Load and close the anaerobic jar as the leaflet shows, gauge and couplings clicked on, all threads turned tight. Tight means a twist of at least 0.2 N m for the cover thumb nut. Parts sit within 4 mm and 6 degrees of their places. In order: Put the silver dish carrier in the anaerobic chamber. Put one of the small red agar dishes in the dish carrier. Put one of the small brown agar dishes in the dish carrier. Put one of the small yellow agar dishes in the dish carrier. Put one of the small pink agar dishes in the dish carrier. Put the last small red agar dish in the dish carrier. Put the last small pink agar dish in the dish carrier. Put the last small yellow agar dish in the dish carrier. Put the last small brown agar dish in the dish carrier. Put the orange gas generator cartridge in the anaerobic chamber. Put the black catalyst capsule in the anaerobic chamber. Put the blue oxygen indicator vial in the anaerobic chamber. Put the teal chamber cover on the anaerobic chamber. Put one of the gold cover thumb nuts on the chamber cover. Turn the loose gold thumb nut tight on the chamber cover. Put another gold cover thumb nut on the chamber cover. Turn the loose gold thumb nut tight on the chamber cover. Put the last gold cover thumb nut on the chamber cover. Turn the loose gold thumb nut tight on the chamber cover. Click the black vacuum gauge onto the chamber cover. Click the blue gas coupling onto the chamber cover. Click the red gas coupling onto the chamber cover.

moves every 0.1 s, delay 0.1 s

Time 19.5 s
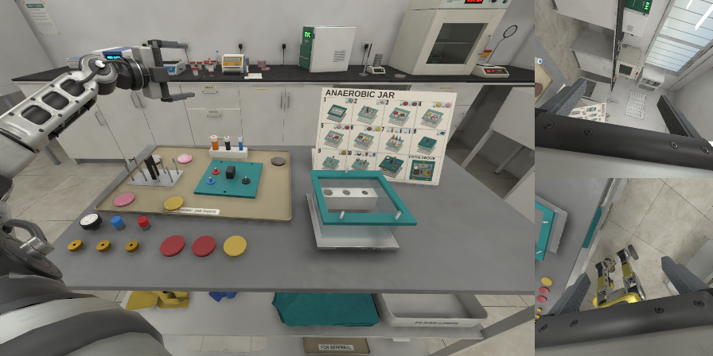C539 R591525263500600500567500426110e616499201 L446530415563514576502401516110e395546307

L468511488475499487500e508519504
L465504487478499483500e512521506
L464491484484501478500e517523510
L467475482495505473500e523523515
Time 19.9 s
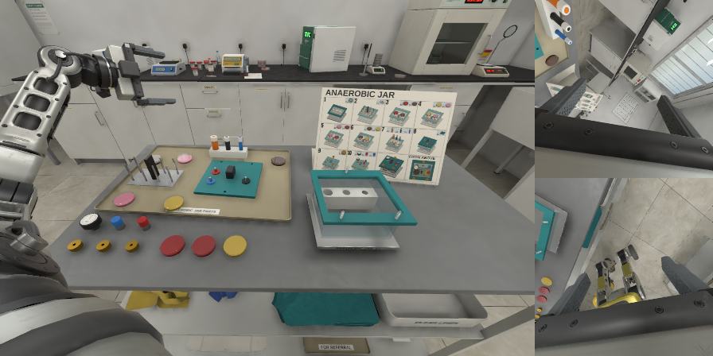C539 R591525263500600500567500426110e616499201 L432533409567524570481415548110e398554308

L473461481507508471500e527519519
L477454481517509471500e530513521
L479453480524509471500e531508522
L479457478528509471500e533504522
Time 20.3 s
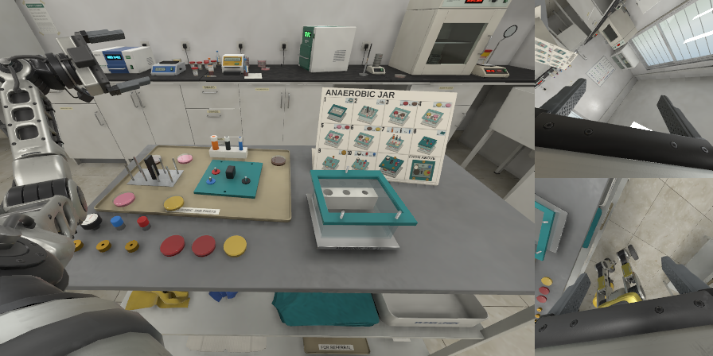C539 R591525263500600500567500426110e616499201 L421519402577491563455423545110e409562315

L479463477530508471500e534499524
L480469477530506471500e536495523
L483475477530506471500e536490522
L486480478530505471500e536486521
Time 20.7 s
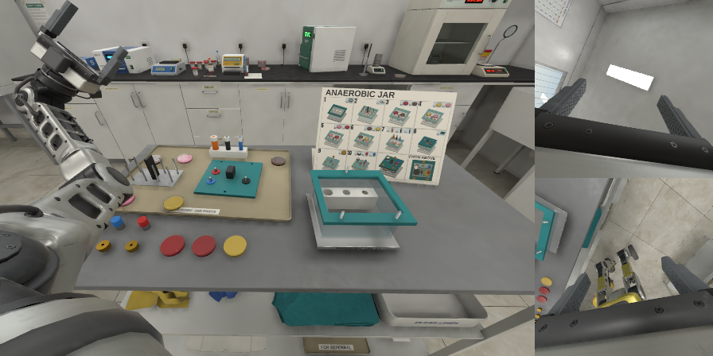C539 R592525263500600500567500426110e616499201 L411504393567437539427436522110e424563325

L489486481529504470500e536482520
L493490483528503470500e536478518
L497493484528503470500e535474515
L501495486527503469500e533472513
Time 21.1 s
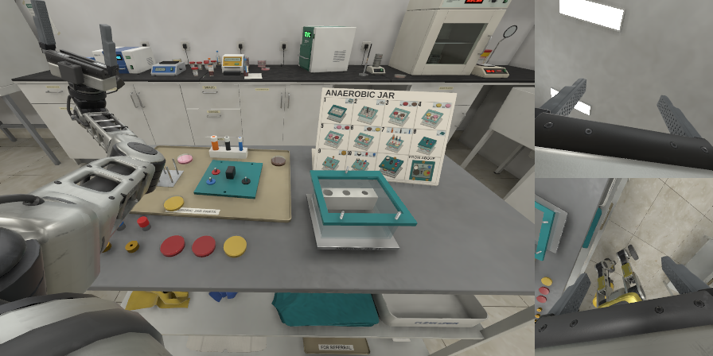C539 R592526263500600500567500426110e616499201 L406497383526404495404473505110e440555333

L504496488525504469500e533468510
L503497488524505468500e530467507
L499500487524507467500e526465504
L491506486526511466500
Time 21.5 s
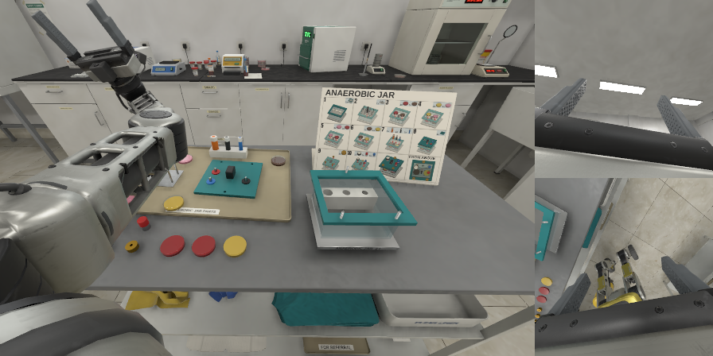C539 R592525263500600500567500426110e616499201 L407496378484409463401514508110e454542337

L481515486529515467500
L473525488531516471500
L469533491531514476500
L469538493531512481500
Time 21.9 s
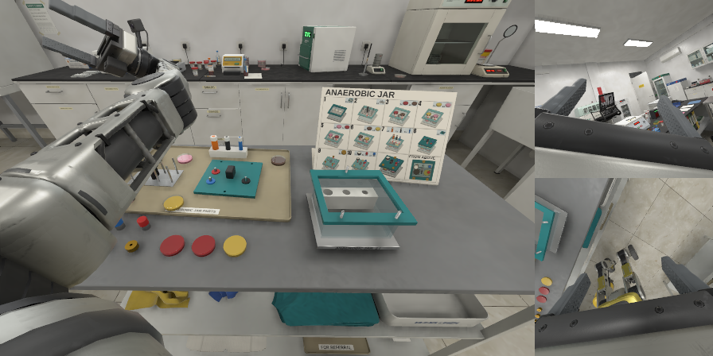C539 R591525263500600500567500426110e616499202 L400501373437449441423549541110e460527338

L473541496531509485500
L478542498531505487500
L482542500531502488500
L486542501531500488500
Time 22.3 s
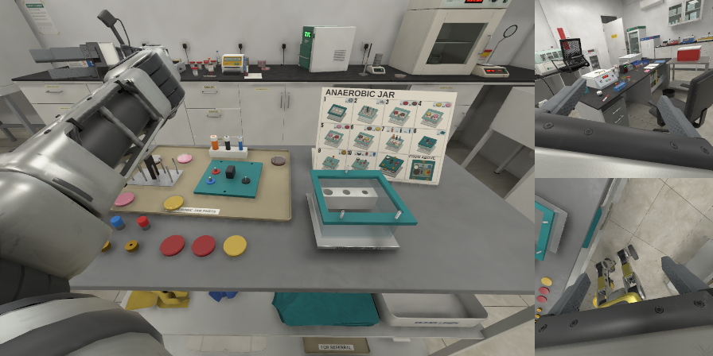C539 R591525263500600500567500426110e616499202 L388519371421496438442539572110e456521337

L491540503530498489500
L495538505529495490500e491495498
L498537507528493491500
L502534509527492491500
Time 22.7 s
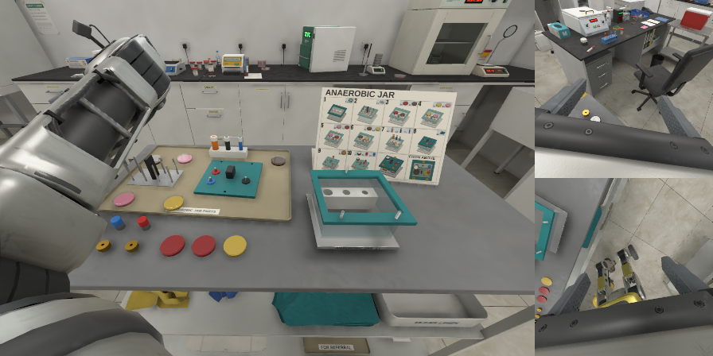C539 R591525263500600500567500426110e616499202 L384539373428541445443510582110e452518336

L506531510526490490500
L508528511525489490500
L508525513523489490500
L511521513521488490500
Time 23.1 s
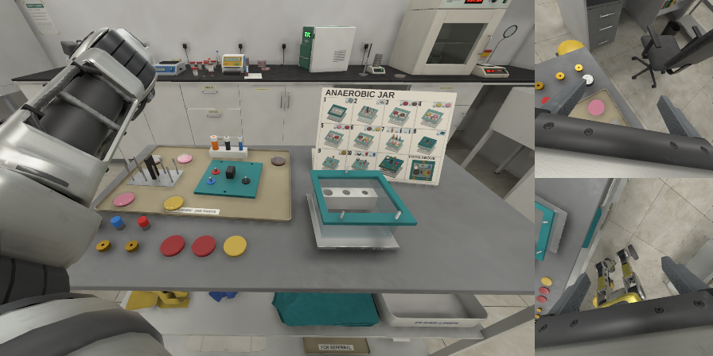C539 R592525263500600500567500426110e616499201 L387552377443570456431489571110e448515336

L512518513520487491500
L512516514518487491500e495499498
L512513514516488491500
L512511514515488491500
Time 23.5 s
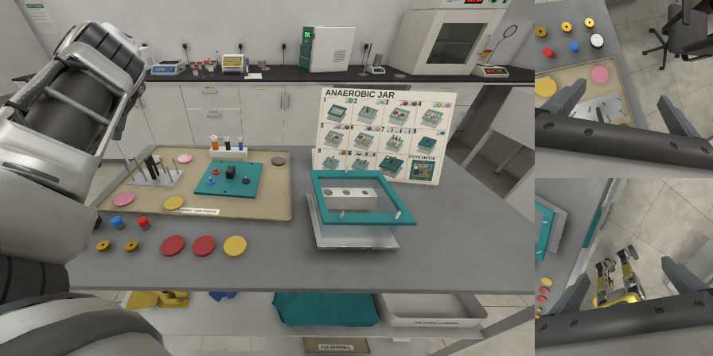C539 R592525263500600500567500426110e616499202 L392560383462587470417482552110e444513335

L512508513514488491500
L512506513512489491500
L511505512511489491500
L510504511510490492500
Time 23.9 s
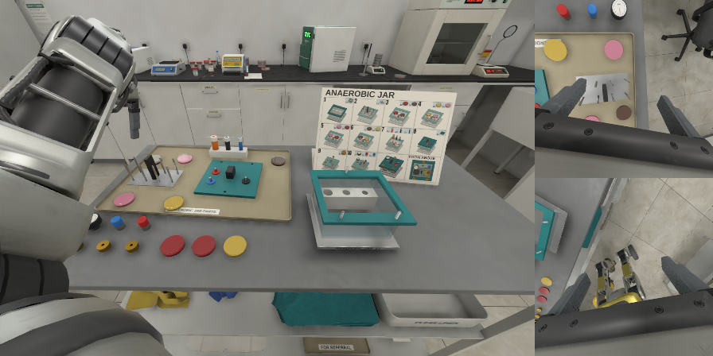C539 R592525263500600500567500426110e616499202 L396563388477595481408484535110e442512334

L510502510508491493500
L509501510507492493500
L507501509506492494500
L506500507506493495500
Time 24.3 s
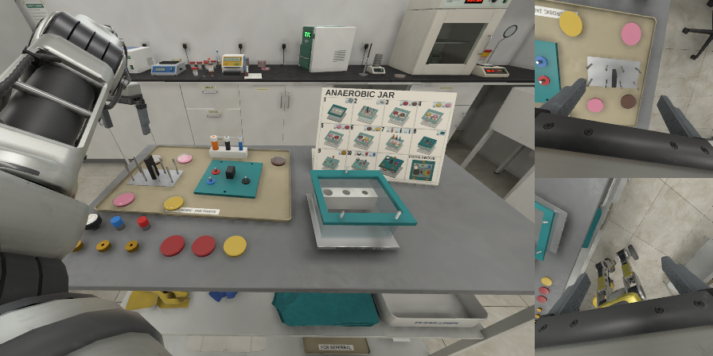C539 R592525263500600500567500426110e616499201 L401564393491599493402493519110e439511333

L506500506505495495500
L505499506504496496500e499502501
L503500504502496497500
L503500503502497498500
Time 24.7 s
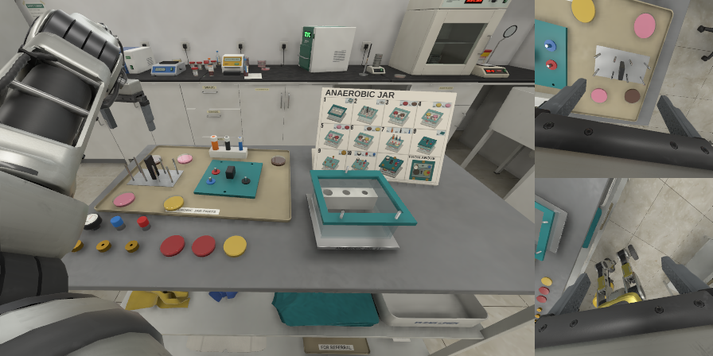C539 R592525263500600500567500426110e616499201 L403564396498600499401498510110e438511333

hold
L501499501
hold
hold
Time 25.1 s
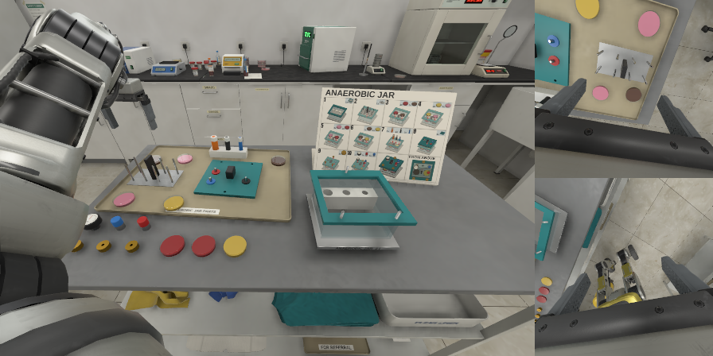C539 R592525263500600500567500426110e616499201 L404564396500600500400500508110e439511333

hold
L500500500500500500460
L500500500500500500460
L500500500500500500460
L500500500500500500460
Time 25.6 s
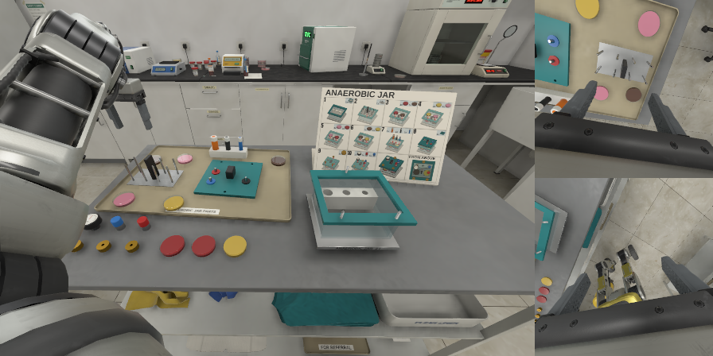C539 R592525263500600500567500426110e616499201 L404564396500600500400500508070e439511333

L500500500500500500466
hold
hold
hold
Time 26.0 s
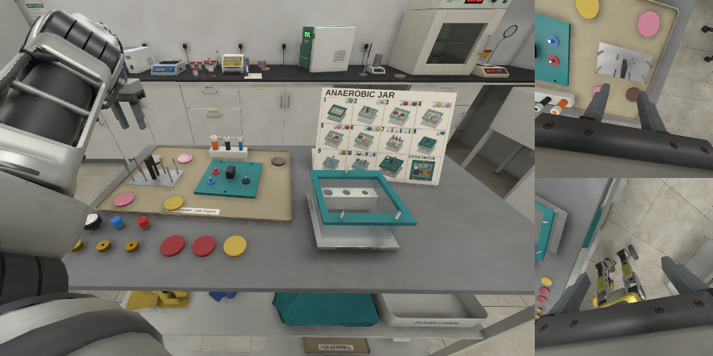C539 R592525263500600500567500426110e616499201 L404564396500600500400500508043e439511333

hold
L500502500500510500500
L500504500500524500500
L500505500500531500500
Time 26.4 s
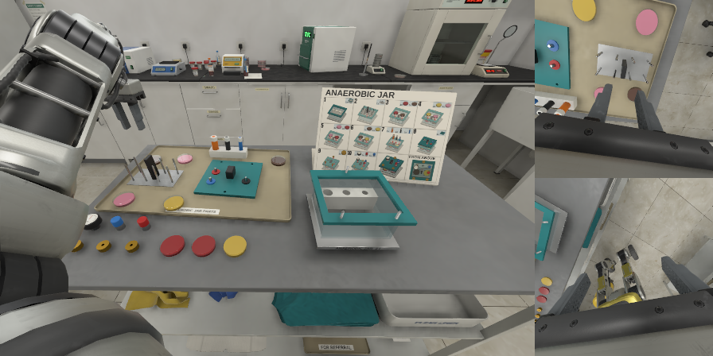C539 R592525263500600500567500426110e616499201 L404564396500600500401500514036e439511333

L500505500500533500500
L500505500500534500500
L500505500500534500500
L500505500500534500500
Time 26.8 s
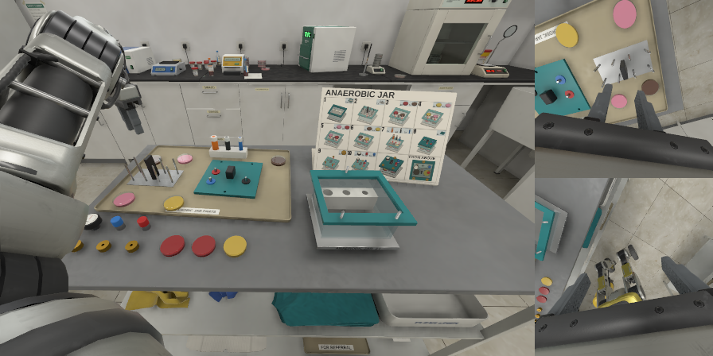C539 R592525263500600500567500426110e616499201 L404567396500600500423500564036e439511333

L500504500500534500500
L500504500500533500500
L500504500500533500500
L500504500500534500500
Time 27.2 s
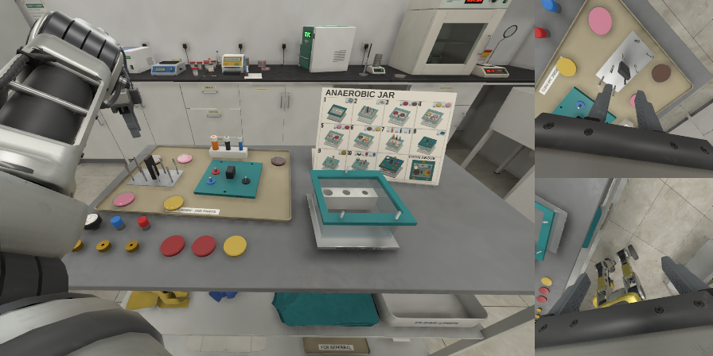C539 R592525263500600500567500426110e616499201 L404569396500600500464500593036e439511333

L500504500500534500500
L500504500500534500500
L500504500500534500500
L500503500500534500500
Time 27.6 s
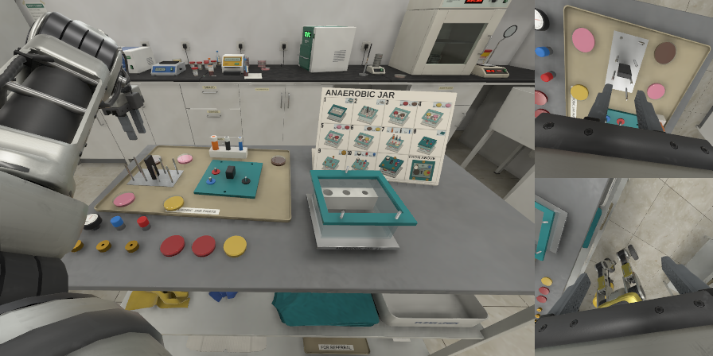C539 R592525263500600500567500426110e616499201 L404570396500600500514500599036e438511333

L500503500500533500500
L500504500500533500500
L499504500500534500500
L499503500500534500500
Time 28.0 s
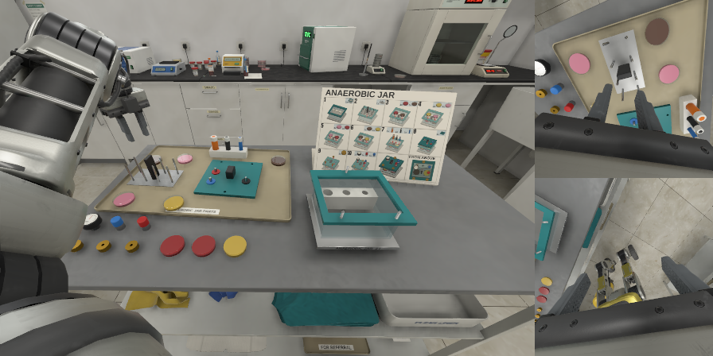C539 R592525263500600500567500426110e616499201 L404572396500600500555500583036e438511333

L500503500500534500500
L500504500500534500500
L500504500500534500500e502502501
L500503500500534500500e504503502
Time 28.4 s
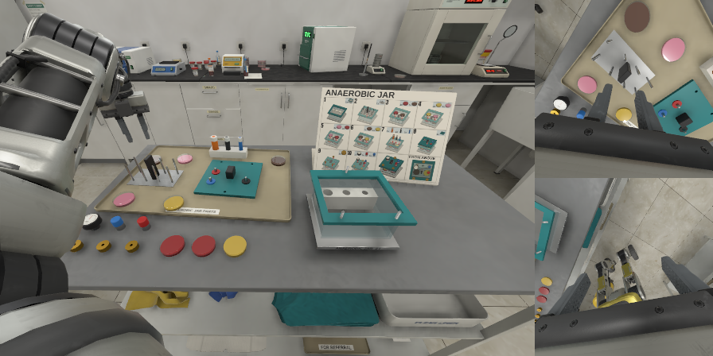C539 R592525263500600500567500426110e616499201 L404573396500600500589500545036e437512333

L501503500500534500500
L501503500500534499500
L500503500500534499500
L499504500500534500500e502503501
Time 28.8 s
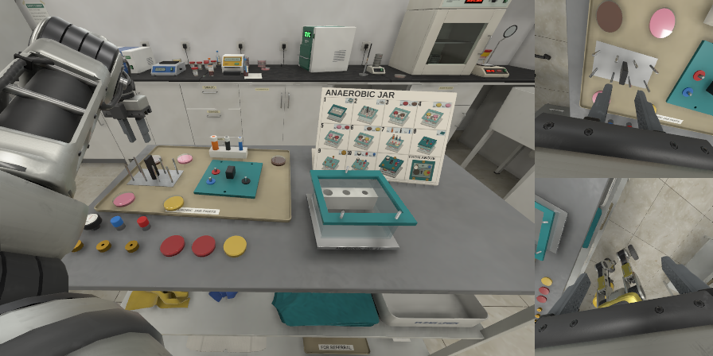C539 R592525263500600500567500426110e616499201 L404575396500600500599500489036e438512333

L500503500501534500500
L501503500500534500500
L500503500500534500500
L499504500500534500500e501503501
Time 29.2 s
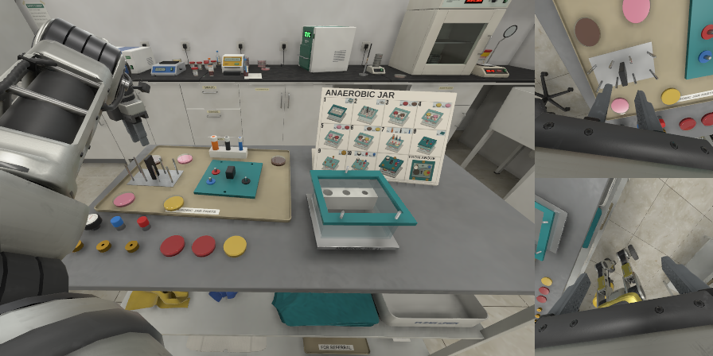C539 R591525263500600500567500426110e616499202 L404576396500600500581500442036e438513334

L499504500500533500500
L501504500500534500500
L500503500500534500500
L500503500500534500500e502503501
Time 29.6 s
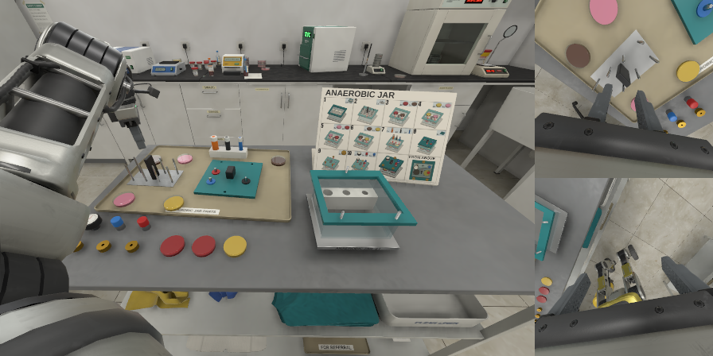C539 R592525263500600500567500426110e616499201 L404578396500600500548500413036e439514334

L500504500500534500500
L501504500500534500500
L500504500500533500500
L499504500500533500500e501503501
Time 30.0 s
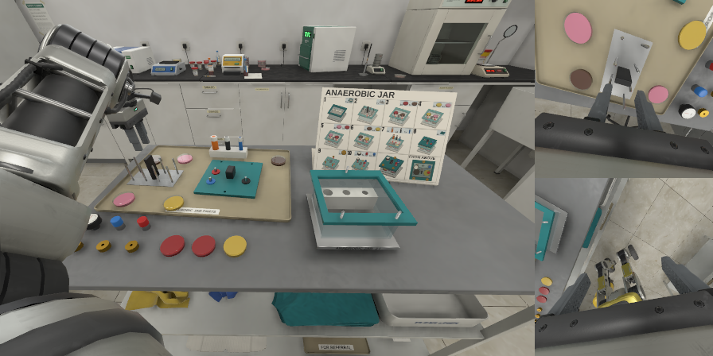C539 R592525263500600500567500426110e616499201 L404580396500600500493500400036e439514334

L500504500500534500500
L501504500500534500500
L500503500500534500500
L499503500500529500500
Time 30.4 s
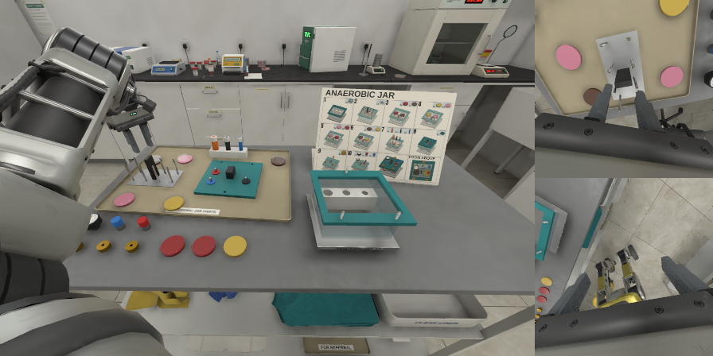C539 R591526263500600500567500426110e616499201 L404581396500600500451500413036e439515334

L500503500500522500500
L500503500500517499500e495499497
L500503499500516500500e485493495
L500501500500514500500e482492492
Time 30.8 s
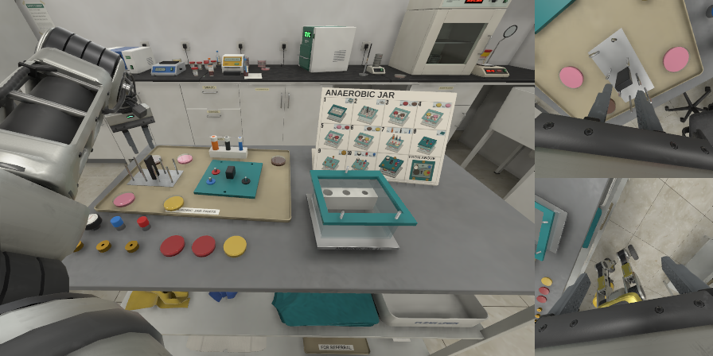C539 R592525263500600500567500426110e616499201 L404583396500600500421500438036e438515334

L501499501500508500500
hold
hold
hold
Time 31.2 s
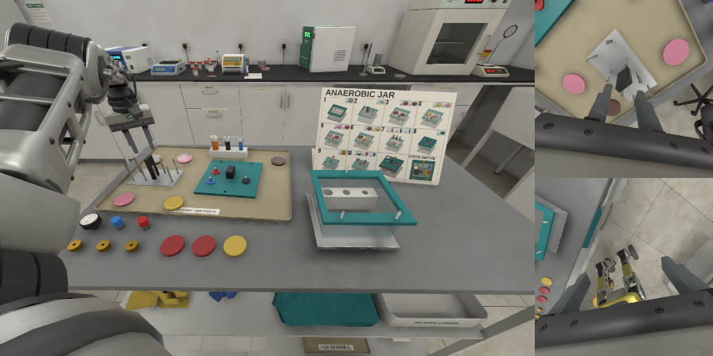C539 R592525263500600500567500426110e616499201 L404583396500600500415500447036e433513332

L501490497500496500500
L502479494500491500500
L504468492500486500500
L504462490500481500500
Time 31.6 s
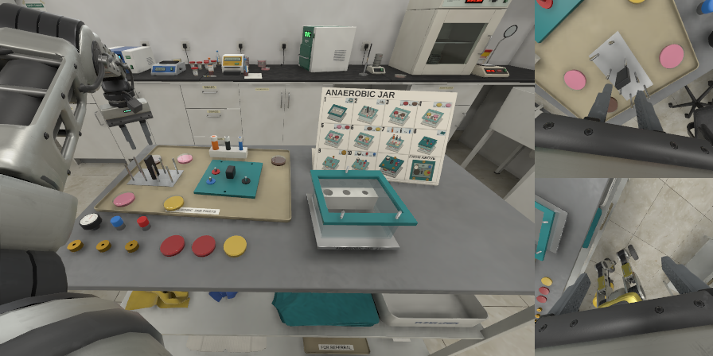C539 R591525263500600500567500426110e616499201 L405577395500600500421500439036e434509331

L504459490500479500500
L504460490500480500500
L503468492500485500500
L502477494499490500500
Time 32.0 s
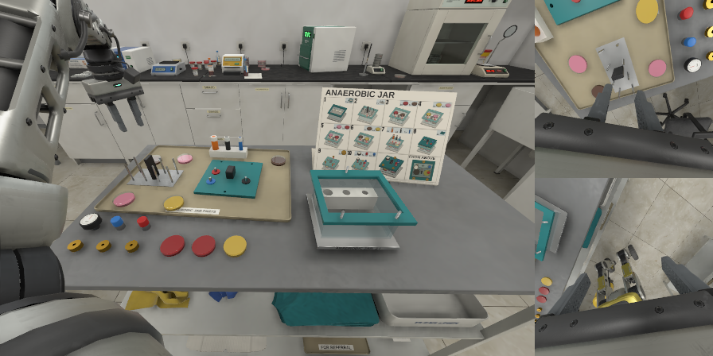C539 R592525263500600500567500426110e616499202 L406559391500600501442501419036e438497327

L501488497499495500500
L500496499
hold
hold
hold
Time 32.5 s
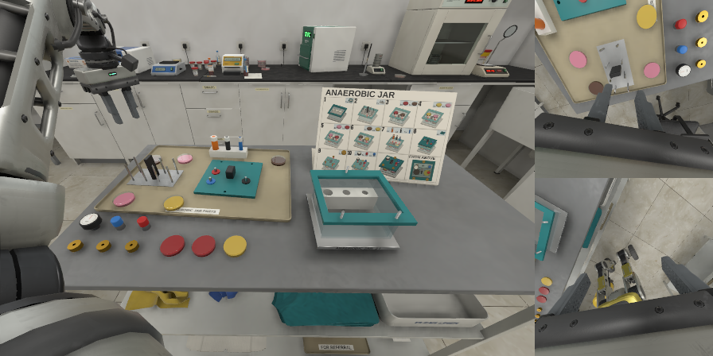C539 R591525263500600500567500426110e616499201 L407555389500600500447500415036e439494325

L500501500500499501500
L498501498499498501500
L495501496497496502500
L492503493496494504500
L490504491495492506500
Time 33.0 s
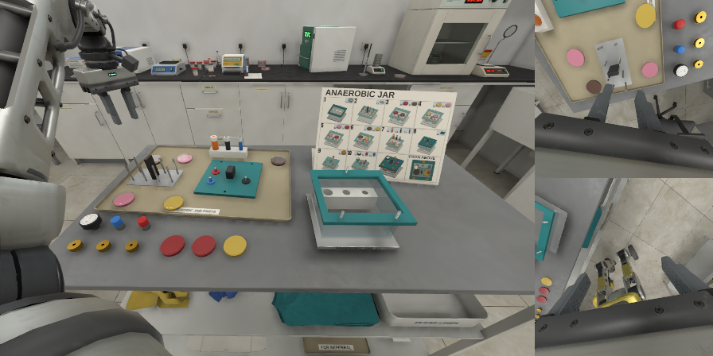C539 R592525263500600500567500426110e616499202 L406555388498600498450497413036e439494325

L488503488494490507500
L485502486493488508500
L483502484492486510500
L482501483492484513500
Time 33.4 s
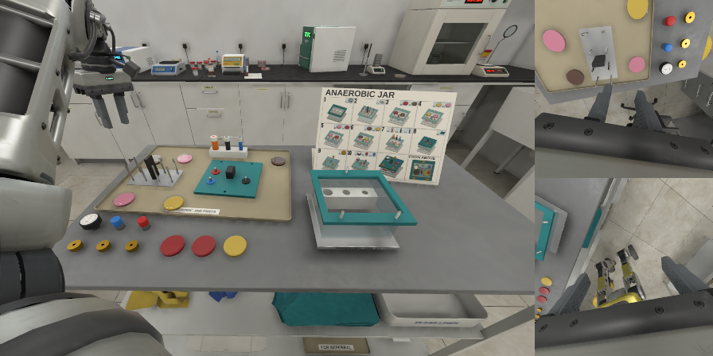C539 R592525263500600500567500426110e616499201 L400557384489599488464485408036e441496327

L481499480492482515500
L480495478492480517500
L480492477492478519500e511515510
L481489477492477522500
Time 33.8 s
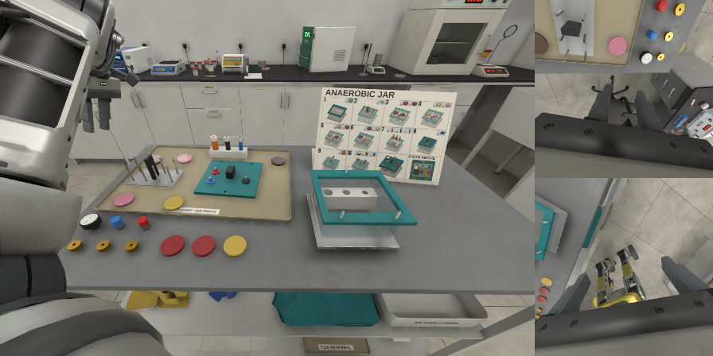C539 R592525263500600500567500426110e616499202 L392556375473592472495469405036e445500330

L483485477493476525500
L485481477494476528500
L487476477495476532500
L490471479495476537500
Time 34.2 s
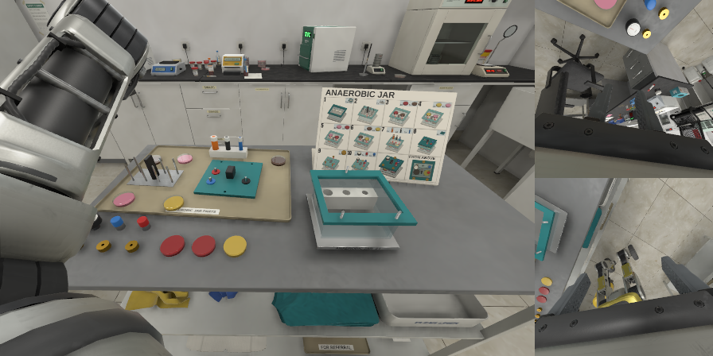C539 R592525263500600500567500426110e616499202 L384550365456575450541467415036e450507333

L493465480496476542500
L497459483496479548500
L500454488494485551500e509536507
L504451494490490551500e503541505
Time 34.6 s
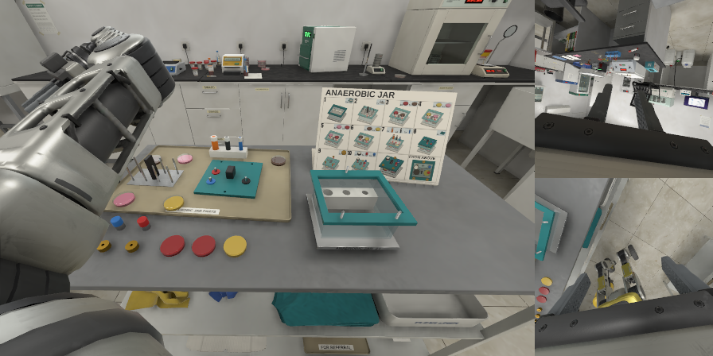C539 R592525263500600500567500426110e616499201 L381534356441538429578503437036e455518336

L508450502485495550500e496541503
L512449510479499548500e489540502
L516450519473500547500e481540497
L522454528469501547500e472539496
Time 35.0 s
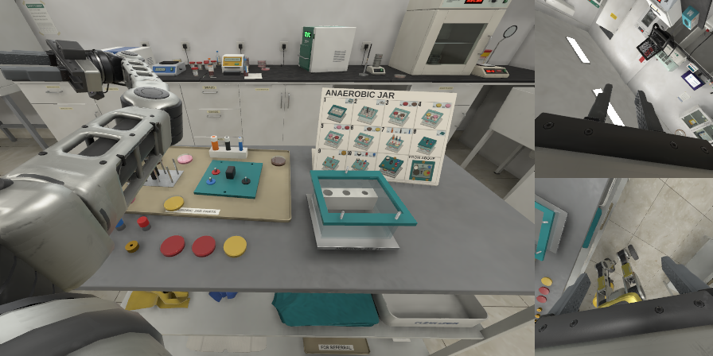C539 R592526263500600500567500426110e616499201 L384516356440485422567544440036e454535338

L526460537466502550500
L531468543465506554500
L534477544465513556500
L538485543463519556500
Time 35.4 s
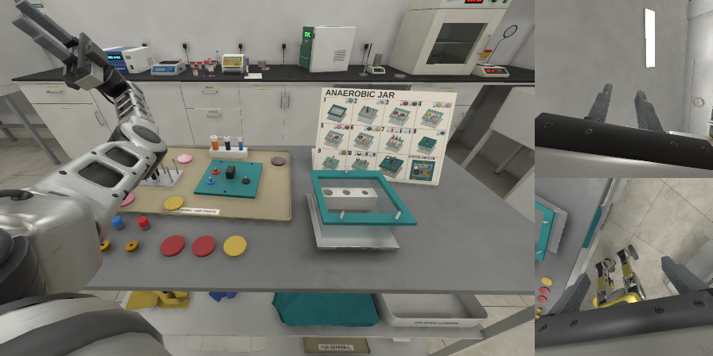C539 R592525263500600500567500426110e616499201 L396495372484414452521545413036e439549335

L543494542461522552500
L548505542458521547500
L553518543455518545500e475495488
L556532541454513543500e481493492
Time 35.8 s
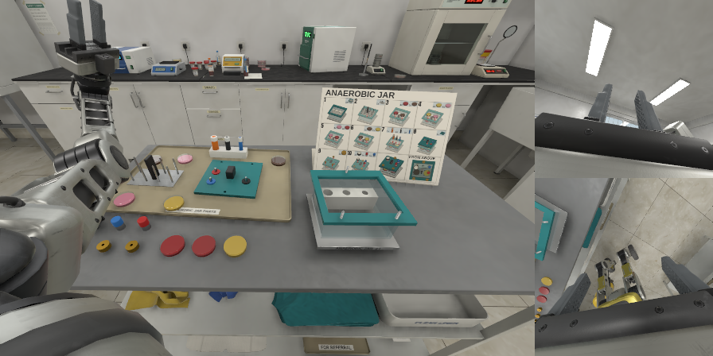C539 R592525263500600500567500426110e616499201 L416493390550413498474487404036e423552329

L552541535459507540500e486491494
L545544527467502537500e490490497
L537541518476500534500
L530536510483500531500
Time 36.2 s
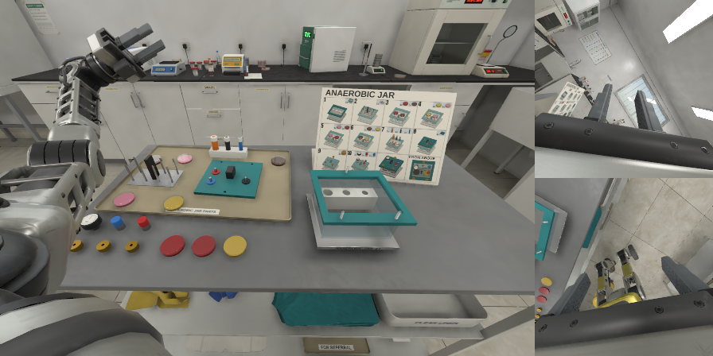C539 R591525263500600500567500426110e616499201 L437508403588459525487428432036e417549326

L523531504488501528500
L517529501492502527500
L510527499494502526500e499483503
L504527498494502525500e497482500
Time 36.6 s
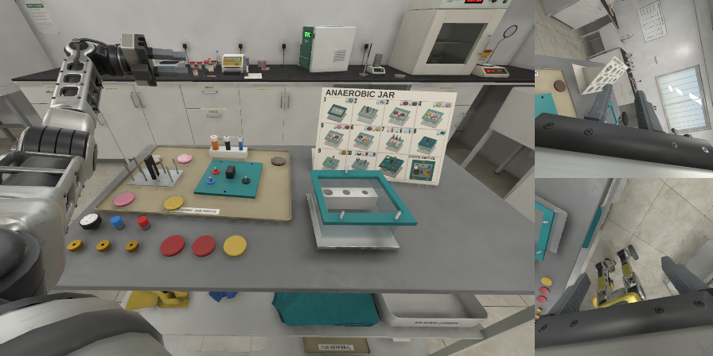C539 R592525263500600500567500426110e616499202 L449524407596509528522416451036e417543327

L498527497493501525500e498483500
L492526496493500524500e499486501
L487524496493499523500e499487501
L483523496493498522500e498488500
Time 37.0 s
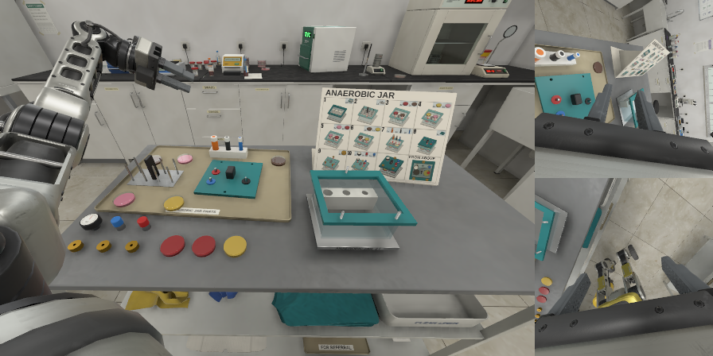C539 R591525263500600500567500426110e616499201 L450537406583550523555428458036e416536327

Re500500500 L480520495493498521500e498488499
L477518494493498520500e499489497
L475517493493497519500e497489497
L474515493493497519500
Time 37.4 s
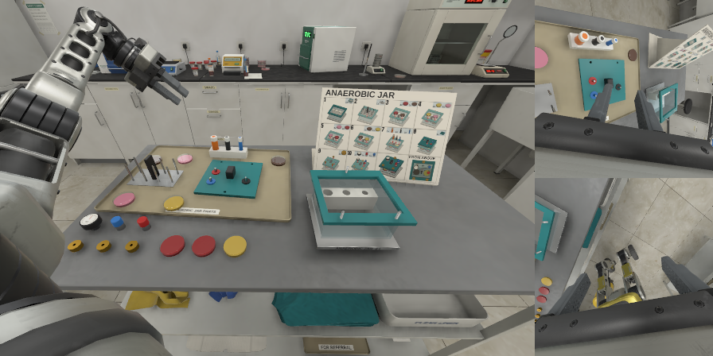C539 R591525263500600500567500426110e616499201 L442545404565574519575443466036e415531327

L472512492494496518500
L473510492494496516500
L472509491494496515500e496492497
L474507491494496514500e496490497
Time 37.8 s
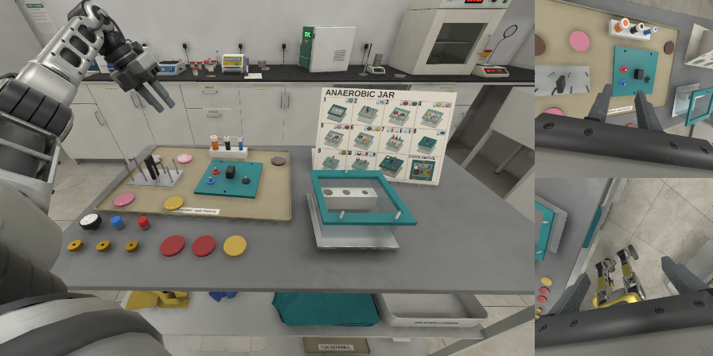C539 R592525263500600500567500426110e616499202 L429552401538591514591465476036e414528326

L475505491495496513500
L476504491495496511500
L478503492495496510500
L480502493496497510500
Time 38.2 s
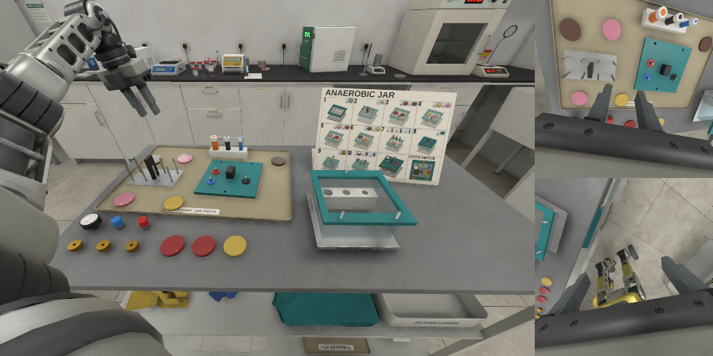C539 R592525263500600500567500426110e616499201 L418554397519598508597482484036e413525325

L483501493496497509500e498495496
L484501493497497507500
L487501494497498506500
L490501495498498505500
